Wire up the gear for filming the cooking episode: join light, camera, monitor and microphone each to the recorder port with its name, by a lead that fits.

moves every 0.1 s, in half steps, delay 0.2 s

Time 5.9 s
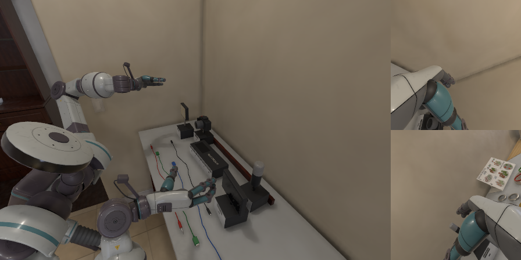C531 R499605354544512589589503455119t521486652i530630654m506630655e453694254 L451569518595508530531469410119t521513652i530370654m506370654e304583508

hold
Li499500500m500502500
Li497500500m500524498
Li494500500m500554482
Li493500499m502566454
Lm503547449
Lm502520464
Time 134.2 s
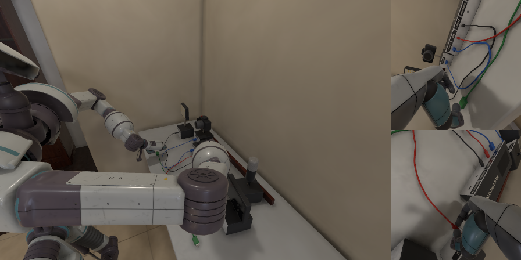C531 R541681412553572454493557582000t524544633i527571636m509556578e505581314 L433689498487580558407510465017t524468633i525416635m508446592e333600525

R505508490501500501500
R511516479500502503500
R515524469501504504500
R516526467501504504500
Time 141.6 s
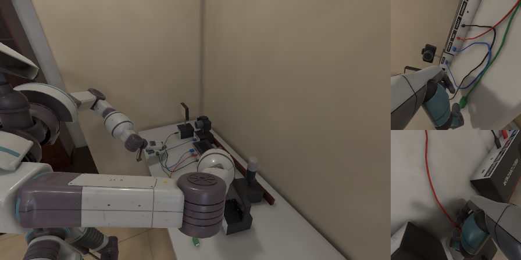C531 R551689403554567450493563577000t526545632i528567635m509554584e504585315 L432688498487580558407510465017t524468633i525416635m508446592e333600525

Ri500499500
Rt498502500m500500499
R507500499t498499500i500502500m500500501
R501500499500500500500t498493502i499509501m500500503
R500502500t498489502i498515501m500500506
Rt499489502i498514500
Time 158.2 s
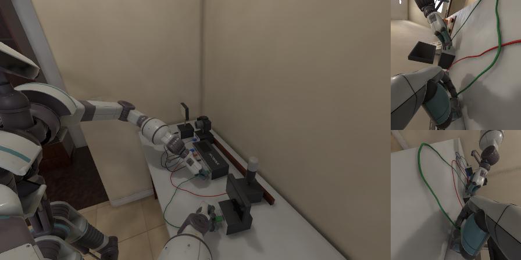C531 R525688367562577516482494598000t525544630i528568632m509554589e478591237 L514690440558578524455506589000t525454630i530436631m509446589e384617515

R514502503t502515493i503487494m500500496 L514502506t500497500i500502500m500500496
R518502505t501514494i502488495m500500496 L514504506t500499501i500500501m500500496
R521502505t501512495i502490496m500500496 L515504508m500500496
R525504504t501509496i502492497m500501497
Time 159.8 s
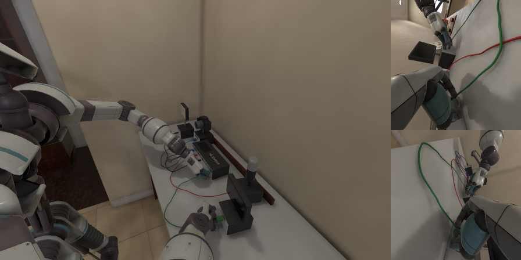C531 R526688367563576516482494598004t525540632i527574634m509555587e478590238 L516690440559577524455506589005t525460633i527424635m509446591e385617514

R489486500t500496500i500503500 L487484498t500503499m500500501
R478472496t500499500m500500501 L474472502501498501500
R472462493499500501500i500499500 L459464508504496504500
R473460495497498503500 L445460532507490507500i500501500
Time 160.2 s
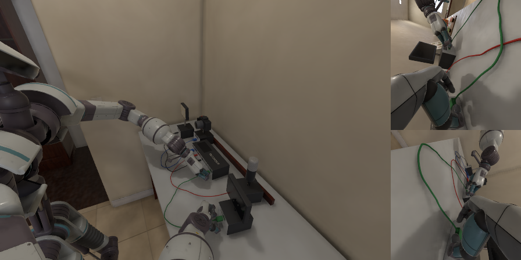C531 R524686367563576516482494598021t524530634i526587635m508555593e478588236 L514688440559577524455506589020t524470634i525414635m508446593e383615515

R480466499 L437464558508482512500
R491474505494498503500 L433470581509478513500
R498478507494498503500 L434474594509476513500
R502478509496498504500 L436474602509476513500
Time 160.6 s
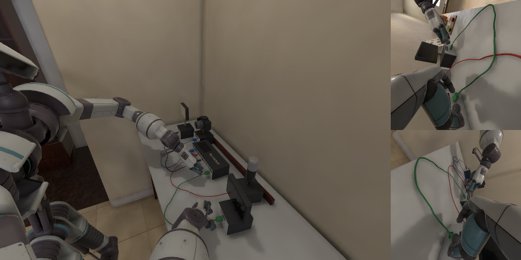C531 R519679366562577515481495598019t524531633i526586635m508554593e478581235 L502680449551579533447499585019t525470633i525414635m509446593e372609521

R500480506496498504500 L436476602508476512500
R500480506496498504500 L436474602508476509500e430450521
R501482504496498504500 L435474604508476506500e426448517
R500482506 L436474605506476503500
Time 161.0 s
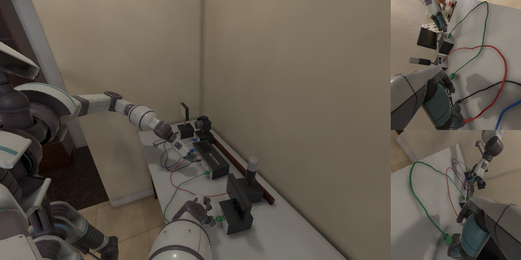C531 R519674368560579514480498598019t524531633i526586635m508554593e480575237 L488675470538580546434489574019t525470633i525415635m509446593e357600526

R501482507497500503500 L439474605504476502500
R497488506496500504500 L438478604503476500500
R501484507496498504500 L439474605501476499500
R501482507498498504500 L436472605499474496500
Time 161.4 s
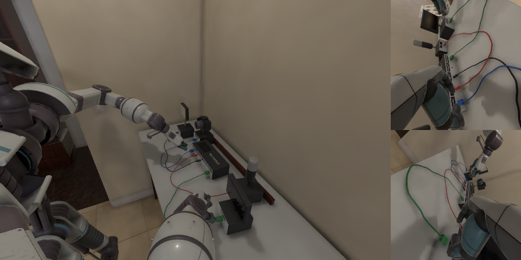C531 R519671369557581512479500598019t524531633i526586635m508554593e482570240 L475670493528579554423485561019t525470633i525415635m509446593e340590528

R500482506498500504500 L438470604495472491500
R498484504498500504500 L440474594492472488500
R497482506498500504500 L446474583492472486500
R498488504501500504500e501490501 L462482559492478488500
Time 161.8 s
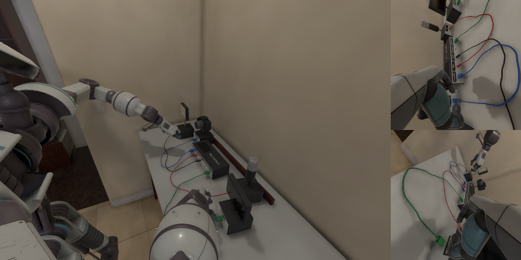C531 R519668370555583512478501598019t524531633i526586635m508554593e484564242 L462664515521579557412490546019t525470633i525415635m509446593e323579527

R500492503e499502496 L476488536495486491500
R500500500e499504496 L491496514
L498496504
L501498501500500500500
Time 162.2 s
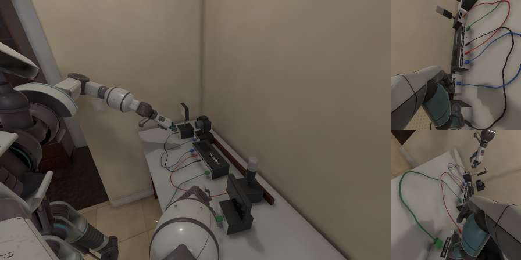C531 R518666371553584512478500598019t524531633i526586635m508554593e484563242 L454661526519581556406500533019t525470633i525415635m509446593e315573525

L500502500
L500500500
hold
R501498501 L500500500t499498500i500502500
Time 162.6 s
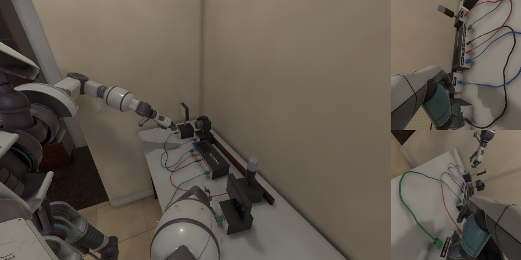C531 R518666371553584512478500598019t524531633i526586635m508554593e484563242 L454660526519581556406500533019t525470633i525415635m509446593e315573525

R501498510496498498500 L503502503503504503500t500495500i501505500
R503496524490494495500e521488535 L504506507504508507500
R508492547485490492500e534486558 L506510519507516513500
R510488567479488489500e546476585 L510514526508522517500t500498500i500501500
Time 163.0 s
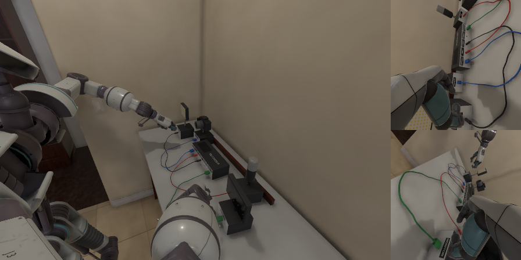C531 R519665373554583511476503597019t524531633i526586635m508554593e486562245 L455661527519580556407497536013t524466633i526419635m509446593e316574525

R511486580475486488500e550474601 L513516532509528519500
R512488584476484489500e546470612 L511518533506530519500t500502500i500502500
R514492583479482492500e541468612 L511520533504532516500t500498498i501506498m500500497
R515492578482482492500e533478600 L513518534500532511500t500501500i500501500m499500500
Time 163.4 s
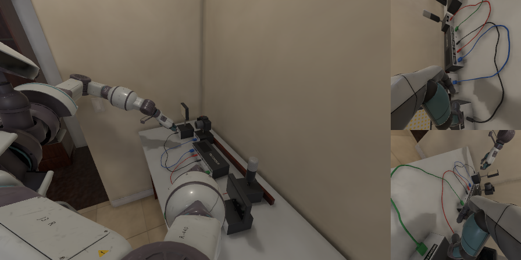C531 R522663388560580504467520592019t524531633i526586635m508554593e496557265 L457664533520579558416483552011t524464633i526420635m509446593e320576526

R515494573485484492500e525482592 L513518534497530508500t500499500i500498500m500500501
R519496567487484495500e518478587 L511518533494528505500
R523496563490484498500e513496570 L511518533493528501500
R525500559494486500500e512508557 L511520533490528498500
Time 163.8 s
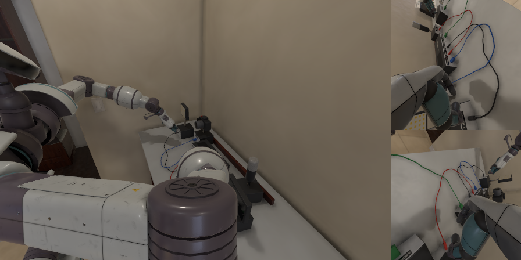C531 R526661403563578502457533584019t524531633i526586635m508554593e501552285 L460668540527582551431479569010t525464633i526420635m509446593e324579527

R528504553496486501500e509504554 L511522533490526495500
R531506548499486501500e506498554 L511522533489526494500
R532502547501486501500e504500545 L513520532488524490500
R531506542501488501500 L510522529488522487500
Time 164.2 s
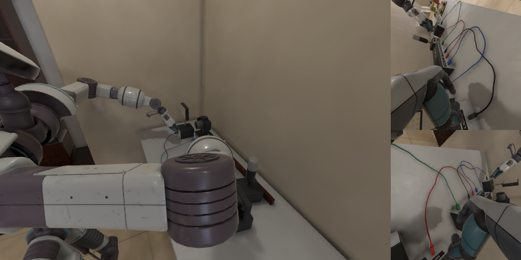C531 R532662415562578506449536578019t524531633i526586635m508554593e504552297 L463672546538584539445486583011t525464633i526420635m509446593e328583528

R526506531501490501500 L508518523491516490500
R518504519501494501500 L506510516495512494500e517510501
R510500507 L503504506497506497500
R503500500
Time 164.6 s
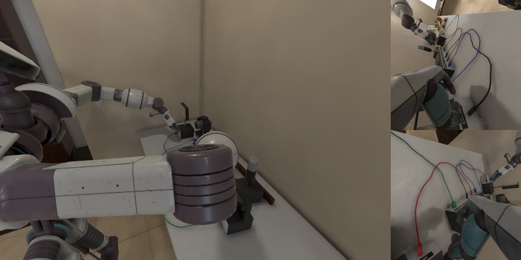C531 R537663422561579510443534574019t524531633i526586635m508554593e504554303 L465676551548584527456496590011t525464633i526420635m509446593e332587528

hold
L500500500
hold
hold
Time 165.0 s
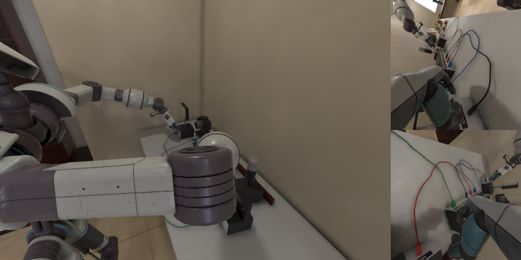C531 R537663422561579511443534574019t524531633i526586635m508554593e504555303 L465676551548583527456497590011t525464633i526420635m509446593e333587528

R492496497 L493510507500502497500
R482492492 L484522512499502496500
R469484487 L472534520497502494500
R458478484e495472483 L469542523497502494500
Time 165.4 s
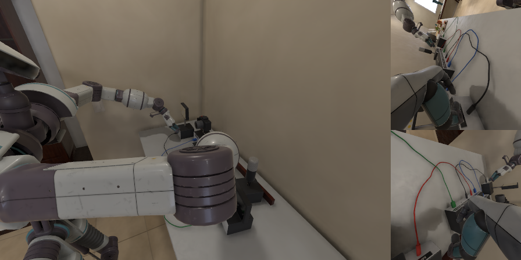C531 R536662422561579511443534574019t524531633i526586635m508554593e504554303 L464678552550583526457497590011t525464633i526420635m509446593e332587528

R451472482e492468480 L477544519499502496500
R447472481e492472477 L487542509500502497500
R448474480e494478476 L496532504
R453480481e495482480 L499524501500500500500
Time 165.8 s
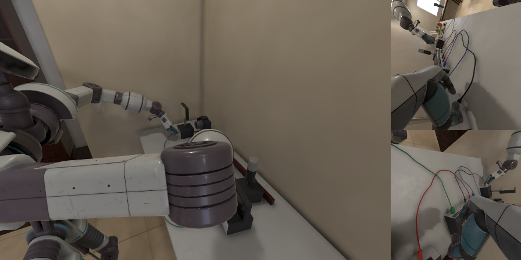C531 R526657418561578511443534575019t524531633i526586635m508554593e503548298 L459687556553581524458500591011t525464633i526420635m509446593e332591527

R465484486
R476486492
R487496495
L500502500
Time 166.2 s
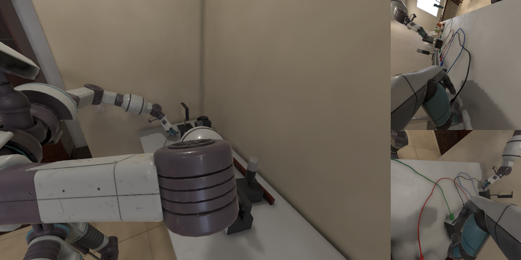C531 R518653415561579511443534575019t524531633i526586635m508554593e502545294 L459690556553581524458500591011t525464633i526420635m509446593e333592527

hold
hold
R500500500 L499500499t500498500i500501500
Lt500495500i500504500
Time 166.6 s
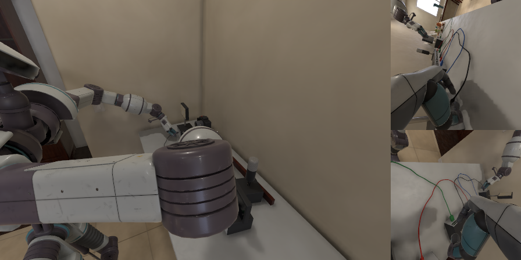C531 R517653415561579511443534574019t524531633i526586635m508554593e502545294 L459690556553581524458500591011t525464633i526420635m509446593e333592527

hold
Li500504500
Lt499498500i500504500
Li500504500
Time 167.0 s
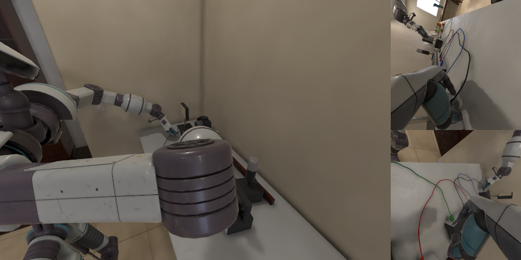C531 R517653415561579511443534574019t524531633i526586635m508554593e502545294 L459690556553581524458500591004t525459633i526424635m509446593e333592527

Lt500497500i501504500
Lt500497500i500504500
L503500500t500496500i500504500
L504500502t500496500i500504500
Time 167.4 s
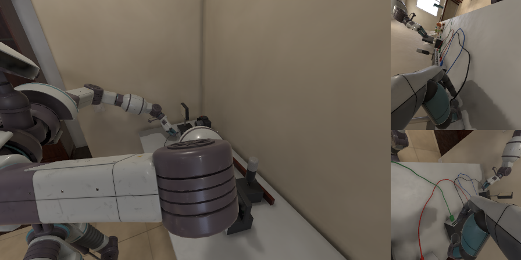C531 R517653415561579511443534574019t524531633i526586635m508554593e502545294 L459690556553581524458500591000t524457633i527429635m509446593e333592527

L507500505t500501500i500504500
L510500505t500501500i500501500
L514500506t500493497i501506497m500500498
L512502508t501485493i502512493m500501496
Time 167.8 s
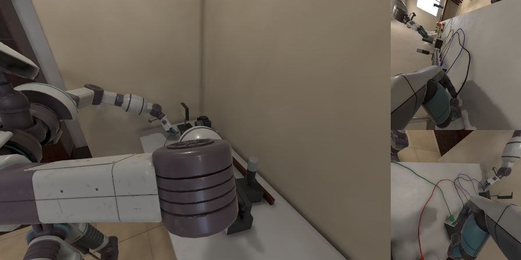C531 R517653415561579511443534574019t524531633i526586635m508554593e502545294 L460690556553581524459500591000t525456633i527432635m509446593e334593527

L512500508t502481490i504516489
L514500506m500500496
Lm500500496
Lt501483492i503516491m500500496
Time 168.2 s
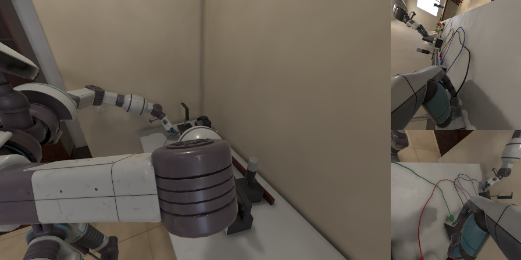C531 R517653415561579511443534574019t524531633i526586635m508554593e502545294 L461690557553581524459500591000t526453632i528433634m509446589e335594527

Lm500500496
hold
Lm500500496
L511500503
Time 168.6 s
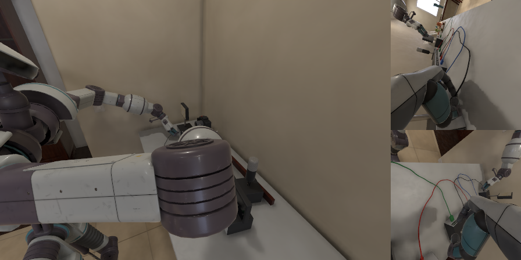C531 R517653415561579511443534574019t524531633i526586635m508554593e502545294 L461690557553581524458500591000t526453632i529433634m509446584e335594527

Lm500500497
L513498505m500499498
L515500505
L515500505m500498498
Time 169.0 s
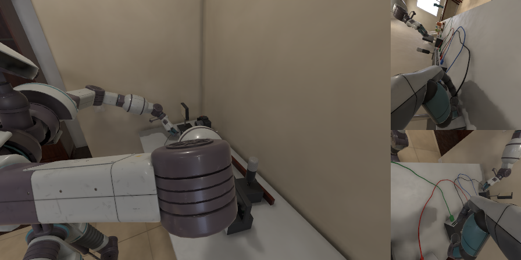C531 R517653415561579511443534574019t524531633i526586635m508554593e502545294 L461690557553581524458500591000t526453632i529433634m509446580e335594527

hold
hold
hold
L507500502t501484492i502515491
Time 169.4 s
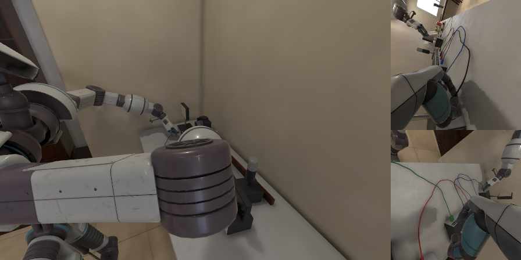C531 R517653415561579511443534574019t524531633i526586635m508554593e502545294 L462690558553581524459500591000t526453632i529433634m509444578e336594527

L503500500t500491495i501508494m500501503
L503500500t499504500i499494499m500502509
Lt498513503i497484501m500501508
Lt498514501i497482502m500501510
Lt498514501m500500507
Lt499506500i499496500
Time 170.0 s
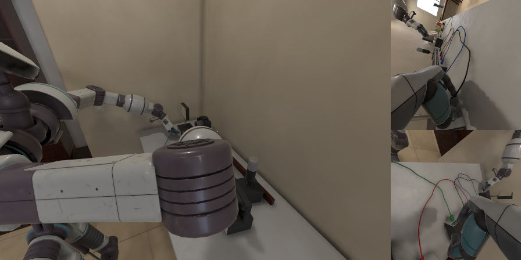C531 R517653415561579511443534574019t524531633i526586635m508554593e502545294 L462690558553581524459500591006t525461633i527422635m509446587e336594527

L499498501t500501501
L497490500
L494480497i500501500
L496464493
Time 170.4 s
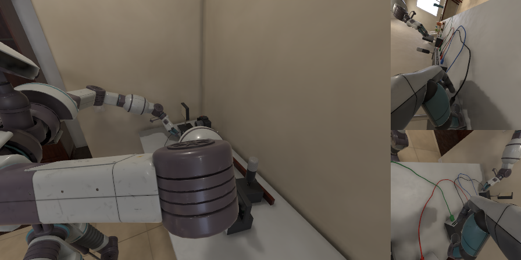C531 R517653415561579511443534574019t524531633i526586635m508554593e502545294 L462690558553581524458500591018t524469634i525415635m509446593e336594527

L499452487
L507442478
L511442471
L512448475
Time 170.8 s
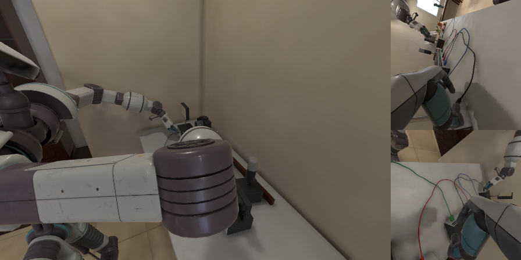C531 R517653415561579511443534574019t524531633i526586635m508554593e502545294 L462682556553581524458500591017t524468634i525416635m509446593e332589527

L508464482
L503482492
L503492497
hold
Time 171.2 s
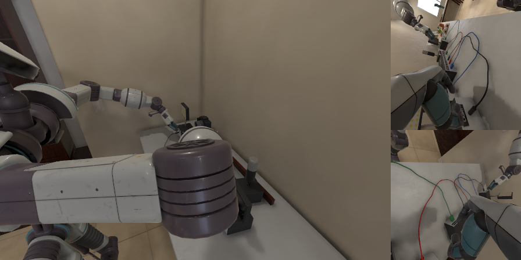C531 R517653415561579511443534574019t524531633i526586635m508554593e502545294 L463673551553581524458500591017t524468634i525416635m509446593e329586527

hold
L500500500
hold
L499498499
L492492494
L481484485
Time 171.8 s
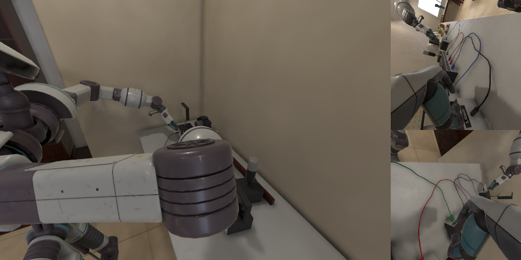C531 R517653415561579511443534574019t524531633i526586635m508554593e502545294 L464672551553581524458500591017t524468634i525416635m509446593e329586527

L466470472
L455460460
L451454456
L451456456
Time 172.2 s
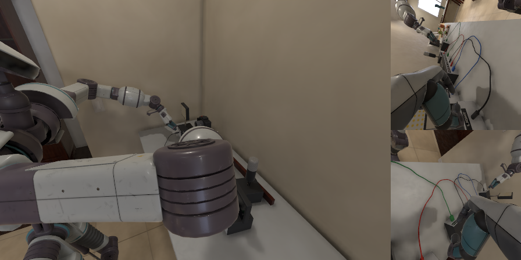C531 R517653415561579511443534574019t524531633i526586635m508554593e502545294 L459668547553581524458500591017t524468634i525416635m509446593e322579526

L462464467
L475478479
L489490491
hold
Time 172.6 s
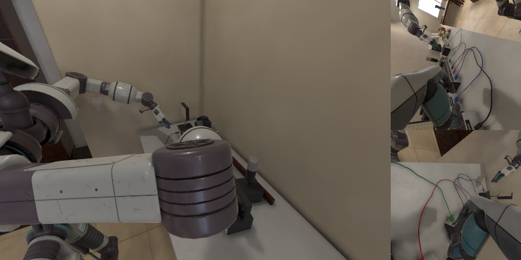C531 R517653415561579511443534574019t524531633i526586635m508554593e502545294 L449659539553581525458500591017t524468634i525416635m509446593e312570524

hold
hold
hold
hold
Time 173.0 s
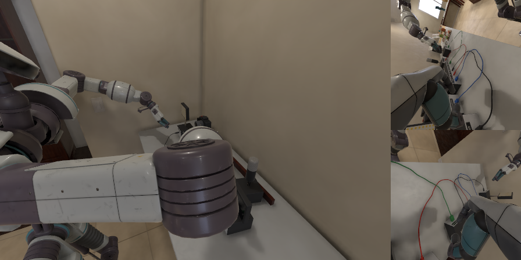C531 R517653415561579511443534574019t524531633i526586635m508554593e502545294 L449659538553581524458500591017t524468634i525416635m509446593e312570524

hold
hold
hold
hold
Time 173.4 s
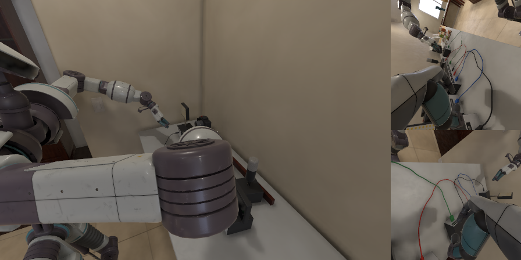C531 R517653415561579511443534574019t524531633i526586635m508554593e502545294 L449659538553581524458500591017t524468634i525416635m509446593e312570524

hold
hold
hold
hold
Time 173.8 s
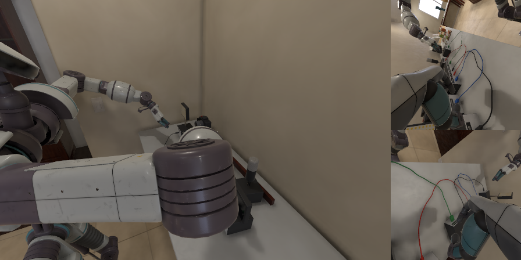C531 R517653415561579511443534574019t524531633i526586635m508554593e502545294 L449659538553581524458500591017t524468634i525416635m509446593e312570524

done
